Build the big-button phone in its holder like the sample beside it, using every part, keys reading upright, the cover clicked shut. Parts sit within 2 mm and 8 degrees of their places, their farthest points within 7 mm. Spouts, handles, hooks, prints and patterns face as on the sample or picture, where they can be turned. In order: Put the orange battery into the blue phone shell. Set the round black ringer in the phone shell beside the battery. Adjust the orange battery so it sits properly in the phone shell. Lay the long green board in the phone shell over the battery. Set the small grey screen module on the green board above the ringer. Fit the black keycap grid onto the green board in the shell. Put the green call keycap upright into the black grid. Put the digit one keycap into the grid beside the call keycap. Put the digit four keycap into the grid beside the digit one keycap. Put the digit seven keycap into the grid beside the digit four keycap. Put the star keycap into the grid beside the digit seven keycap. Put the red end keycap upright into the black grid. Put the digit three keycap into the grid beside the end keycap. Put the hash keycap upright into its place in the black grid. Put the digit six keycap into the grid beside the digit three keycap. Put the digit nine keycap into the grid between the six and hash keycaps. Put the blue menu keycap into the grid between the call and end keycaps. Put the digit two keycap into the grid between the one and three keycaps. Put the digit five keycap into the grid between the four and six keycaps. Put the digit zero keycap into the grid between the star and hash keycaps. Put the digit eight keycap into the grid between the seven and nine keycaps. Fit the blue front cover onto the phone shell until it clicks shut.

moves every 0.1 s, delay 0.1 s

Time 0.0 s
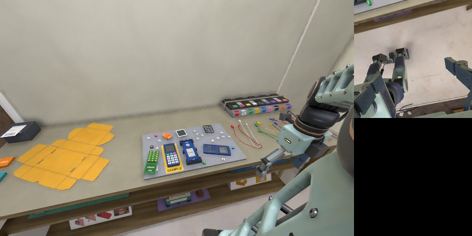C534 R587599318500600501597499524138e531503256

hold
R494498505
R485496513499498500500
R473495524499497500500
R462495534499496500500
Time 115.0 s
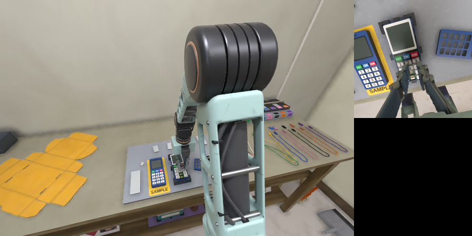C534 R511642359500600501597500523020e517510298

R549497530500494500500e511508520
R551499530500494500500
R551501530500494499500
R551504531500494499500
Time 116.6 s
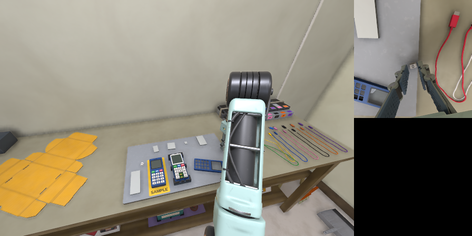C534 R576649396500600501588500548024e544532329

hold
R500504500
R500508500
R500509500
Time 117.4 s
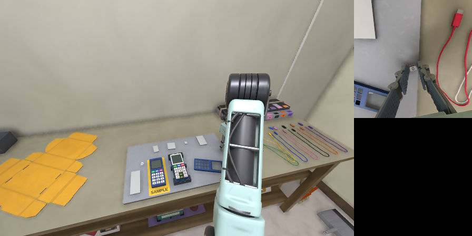C534 R576652396500600501588499548024e544534330

hold
hold
R498498499
R490489492500501500500
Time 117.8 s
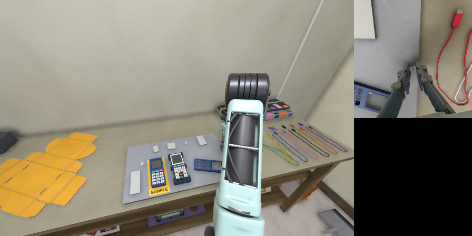C534 R575652396501600501588499548015e544534330

R479479484500503500500
R464476474500504500500
R453481466499505501500
R447485462499507501500
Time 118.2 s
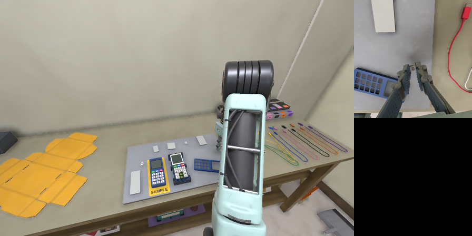C534 R563644388501600502590498543015e538525323

R446488461499507500500
R446492461499506500500
R445495460499507501500
R446498461499507501500
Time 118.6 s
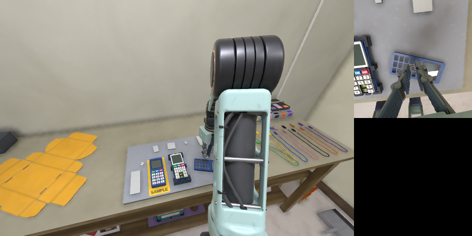C534 R540640371501600502594498534015e527514307

R447501461499507501500
R449505463499506501500
R452508465499505501500
R464509474499504501500
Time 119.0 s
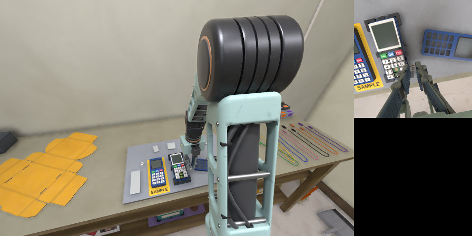C534 R516641355500600502597499525015e520508295

R478507485499503500500
R491504493
hold
R500500500500500501500
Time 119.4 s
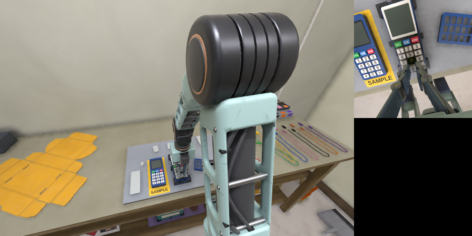C534 R508644349501600501598499521015e517508292

hold
hold
R500502500
R500504501
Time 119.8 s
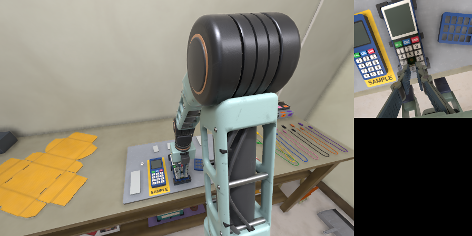C534 R508644349500600501598500521015e517508292

R500505500
R500504500
R500503500
R500501500500500500510
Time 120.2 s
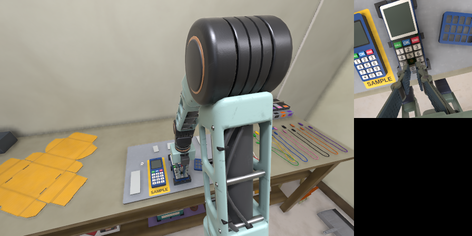C534 R508646349500600501598500521015e517508294

R500500500500500500505
hold
hold
R500496501
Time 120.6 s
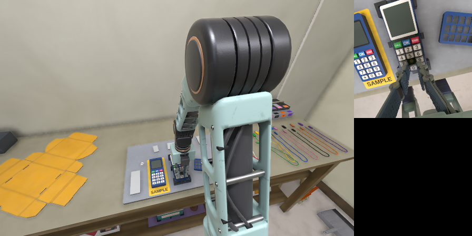C534 R508646349500600501598500521020e516508294

R498476507500498500500
R496454514500496500500
R495447523500494500500
R494453529500492500500
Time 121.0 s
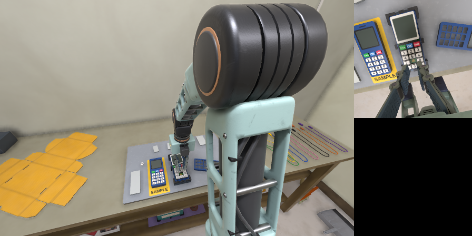C534 R507632354500600501597500525020e518506289

R493461533500491500500
R493466534500491500500
R493473533500491500500
R493480531500491500500
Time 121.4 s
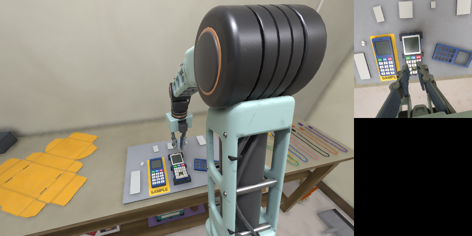C534 R505617366500600501593500536020e519506289

R495487522500493500500
R497492514500496500500
R499496506
hold
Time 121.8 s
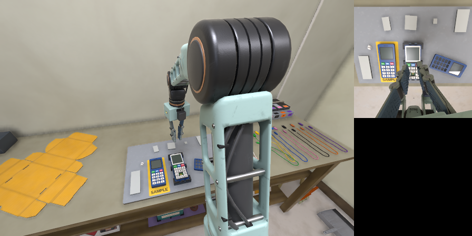C534 R503610376500600501589500546020e517508295

hold
R491507499500494500500
R480515498500488500505
R467526497500481500500
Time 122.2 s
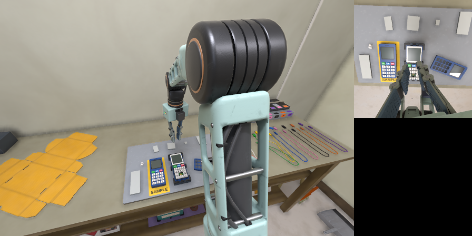C534 R500612376500600501586500551020e517509296

R458533496500475500500
R453537495501472500500
R452536495501472500500
R453536495500472500500
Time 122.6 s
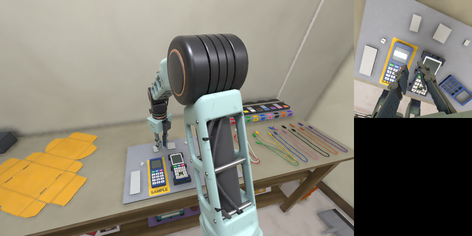C534 R482626374500600501561499579025e511513302

R453536495500471501500e476518520
R454536495500472501500
R458534495500475501500
R469527497501482501500
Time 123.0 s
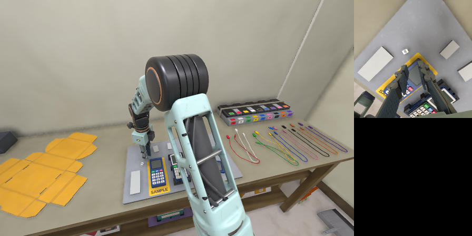C534 R461642373500600500523500597025e501520312

R481519498501489501500
R492509499501495501500
hold
R500500500
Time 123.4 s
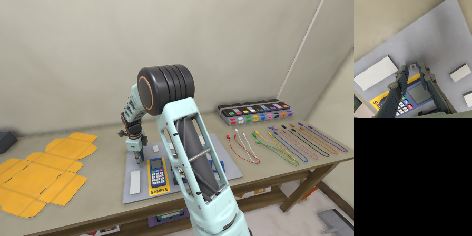C534 R454649372500600501509499600025e496526316

R500500500500500500500
hold
R501504500500498500500
R501508500500497500500
R501509500
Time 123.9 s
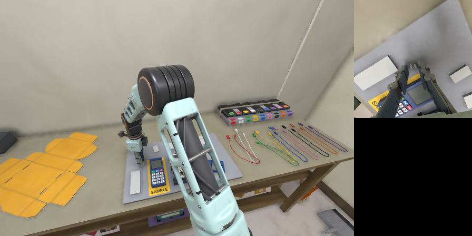C534 R454650372500600501507499600025e496526316

R500506501
hold
R500501500500500500486
hold
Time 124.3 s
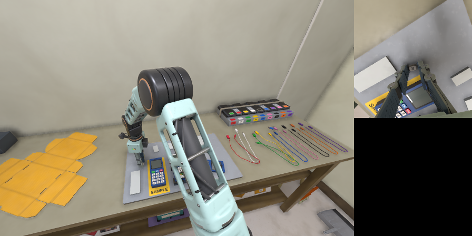C534 R454652373500600501506499600025e495527318

hold
hold
R502498500500501500500
R510487497500507500500
